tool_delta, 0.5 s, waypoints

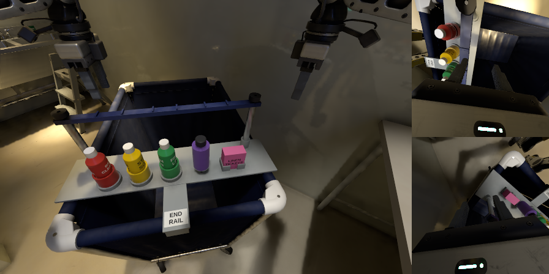R 251 201 414, 0 100 0, -52 0 -85, 56. L -289 202 422, 0 100 0, -12 0 99, 56. Base. Head 0 42. Camera 487, 0 67 74, 100 0 0

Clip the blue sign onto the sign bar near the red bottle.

R502500500 L499500500 B500500380
